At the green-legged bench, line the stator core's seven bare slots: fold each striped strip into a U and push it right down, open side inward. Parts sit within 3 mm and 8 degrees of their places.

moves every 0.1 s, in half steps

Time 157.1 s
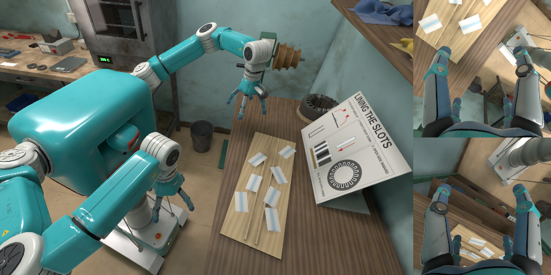C545 R477641323501600500542499591126t500427623i572500623m500572623r428500623e432599267 L542618409500600499459499409126t500573623i573500623m500427623r427500623e505577471

R499498502 L499498502
Li502500499r498500499
Li508500496r492500496
R497496500 L497496500i514500492r486500492
Li519500488r481500488
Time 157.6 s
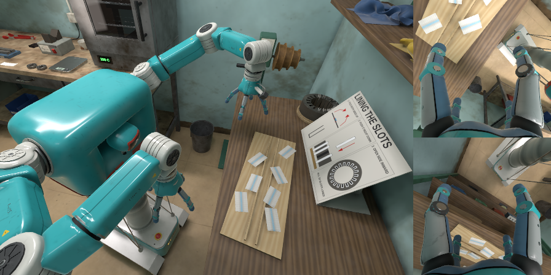C545 R477641323501600500542499591126t500427623i572500623m500572623r428500623e432599267 L542618409500600499459499409126t500573623i579500620m500427623r421500620e505577471

Li514500491r486500491
Li510500493r490500493
Li505500496r495500496
Li503500497r497500497
hold
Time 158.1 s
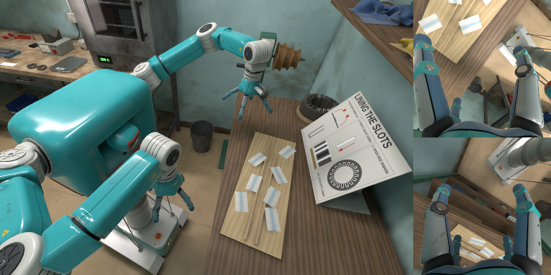C545 R477641323501600500542499591126t500427623i572500623m500572623r428500623e432598267 L542618409500600499459499409126t500573623i595500610m500427623r405500610e505577471

R499494502 L497494500
R499482502e503500500 L497482500e506502502
R497468500e504492501 L497466500e510496503
R497456500e503478503 L499456502e509482502
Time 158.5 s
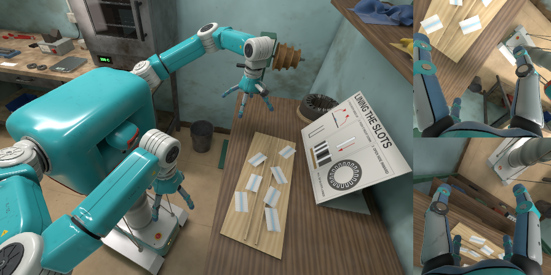C545 R477638323501600500542499591126t500427623i572500623m500572623r428500623e432598267 L542615409500600499459499409126t500573623i596500608m500427623r404500608e506577471

R499448502e503470503 L499448502e507474498
R499444502e502466504 L499442502e505472497
R499450502e502466504 L498448499e505470497
R497452500e502466501 L497452500e504470498
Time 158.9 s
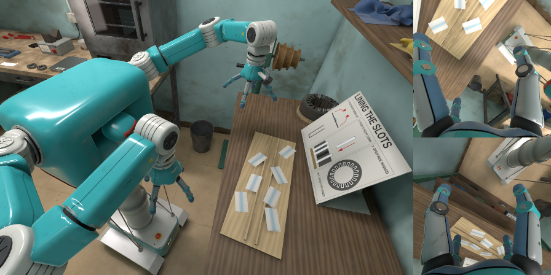C545 R477626323501600500542499591126t500427623i572500623m500572623r428500623e433590268 L542603409500600499459499409126t500573623i596500608m500427623r404500608e507570470

R497454500e502466501 L497454500e503468500
R497454500e502466501 L499454502e503466500
R499454502e502466501 L499454502e503466500
R499452502e502464501 L497452500e504468498
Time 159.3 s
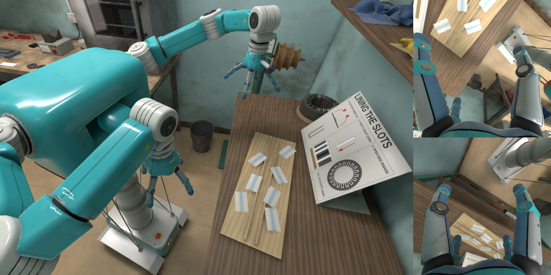C545 R477616323501600500542499591126t500427623i572500623m500572623r428500623e433583269 L542594409500600499459499409126t500573623i596500608m500427623r404500608e508563470

R499452502e502464501 L497452500e504468498
R497454500e502466501 L498456499e504468498
R497462500e502472501 L500462500e504472501
R499476502e502482501 L499474502e504484501
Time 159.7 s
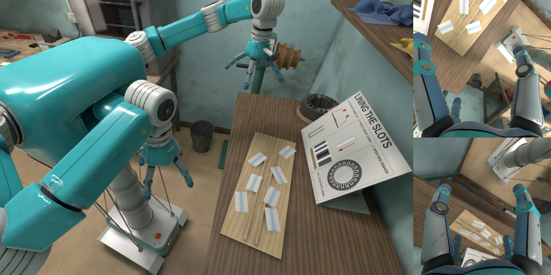C545 R477608323501600500542499591126t500427623i572500623m500572623r428500623e434575269 L542586409500600499459499409126t500573623i596500608m500427623r404500608e509556469

R499490502e502498501 Le503496500
hold
hold
hold
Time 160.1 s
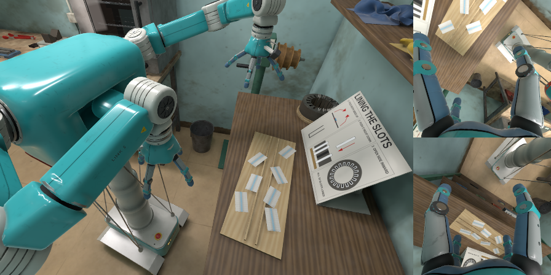C545 R477607323501600500542499591126t500427623i572500623m500572623r428500623e434575269 L542584409499600499459499409126t500573623i596500608m500427623r404500608e509556469

hold
B500500501
B499500506
B497500516
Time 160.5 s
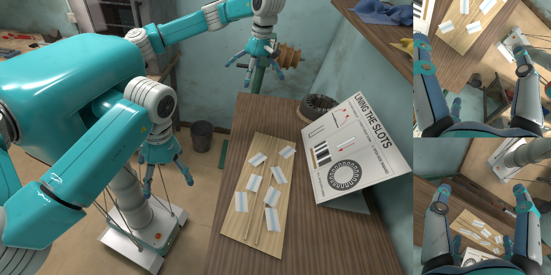C545 R478607323501600500542499591126t500427623i572500623m500572623r428500623e434575269 L542584410499600499459499409126t500573623i596500608m500427623r404500608e509556470

B494500528
R496496505 L495496506 B492501538
B490502547
B488503556
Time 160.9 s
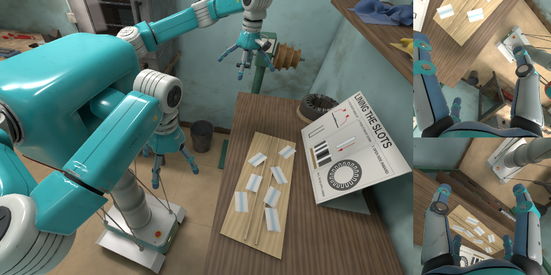C545 R480606331501600500533499595126t500427623i572500623m500572623r428500623e442575273 L535584424500600499468499405126t500573623i596500608m500427623r404500608e497556480

R502498501 L500498500 B487504566
B486506576
L497496503 B485507584
B483509592
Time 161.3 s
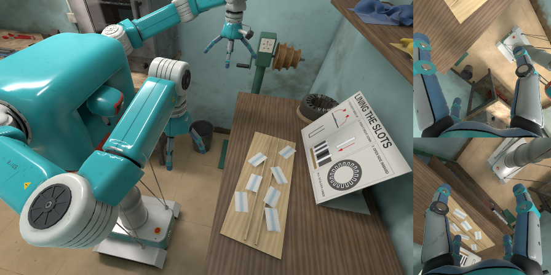C545 R484606346501600500516499599126t500427623i572500623m500572623r428500623e456575283 L522584447500600499485499401126t500573623i596500608m500427623r404500608e475556496

R499498502500498500500 L499496502 B483511598
B483514602
L497498503 B484516604
B484518602
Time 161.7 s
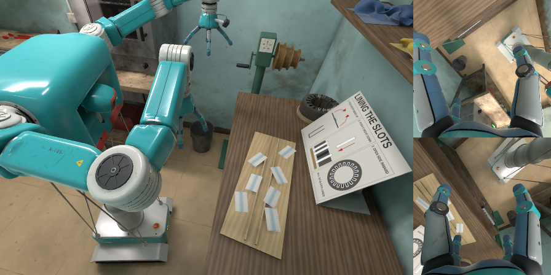C545 R484606366500600501494499600126t500427623i572500623m500572623r428500623e471575298 L500584473500600499506499400126t500573623i596500608m500427623r404500608e444556510

R500498500 B486520600
B488523595
B490525588
B492527581
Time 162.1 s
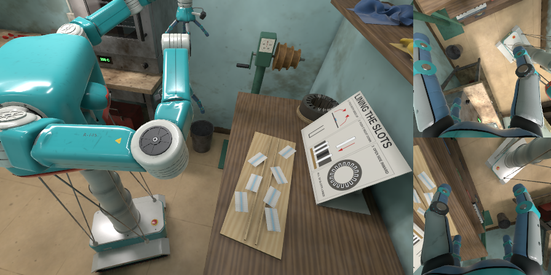C545 R482606383500600501474500597126t500427623i572500623m500572623r428500623e482575314 L476584491500600499526499403126t500573623i596500608m500427623r404500608e413556517

L501496498 B495528573
B497530559
R500498500 L502498501 B499532539
L503498497 B500533522
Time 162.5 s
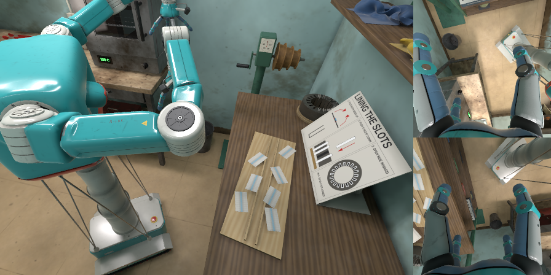C545 R480606396500600501461500592126t500427623i572500623m500572623r428500623e491575328 L460584502500600499539499408126t500573623i596500608m500427623r404500608e393556518

R499496494500502500500 L501496496 B505534511
R498496496 B515535508
B524535494
L512504505 B522535486
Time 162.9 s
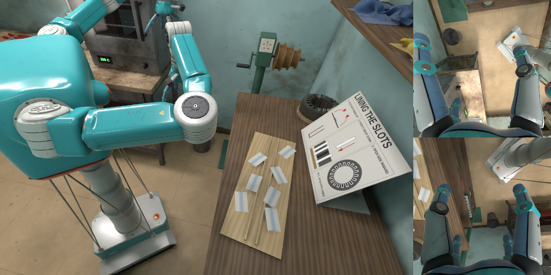C545 R482606404501600501455500589126t500427623i572500623m500572623r428500623e499575338 L454583508501600499546499411126t500573623i596500608m500427623r404500608e389556521

hold
L491492492501500498500 B505535479
hold
B503532505
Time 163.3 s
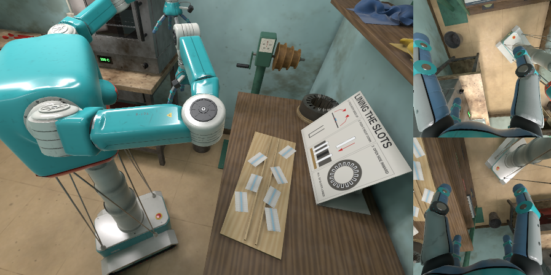C545 R487606403500600501458499591126t500427623i572500623m500572623r428500623e500575335 L463584508500600500543499410126t500573623i596500608m500427623r404500608e396556523

B505533503
B506532497
B507532490
B507532490
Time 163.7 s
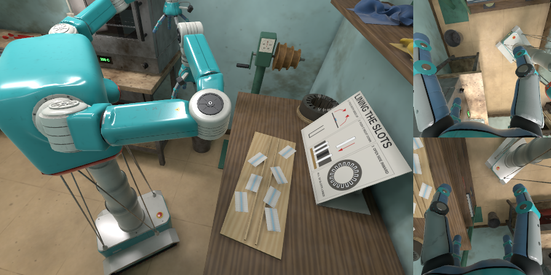C545 R489607408500600500455500589126t500427623i572500623m500572623r428500623e504575341 L461584512500600499546499411126t500573623i596500608m500427623r404500608e393556524

R493494496 B508532487
B509533487
B509533485
B510533483
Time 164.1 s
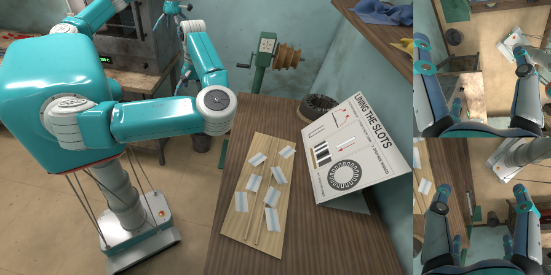C545 R492607412500600500453500588126t500427623i572500623m500572623r428500623e507575344 L462584515500600499548499412126t500573623i596500608m500427623r404500608e394556525

B511533483
B511533482
B511533482
B511533482
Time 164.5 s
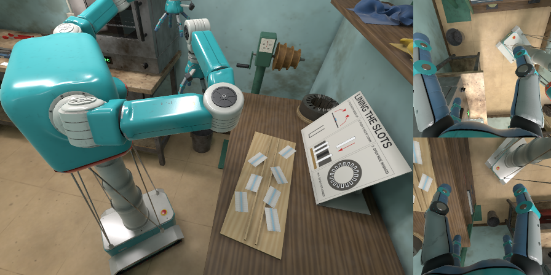C545 R494606414500600500452500588126t500427623i572500623m500572623r428500623e512575348 L463584518501600499549499413126t500573623i596500608m500427623r404500608e396556527

B512533482
B512533482
B512533483
B512533483
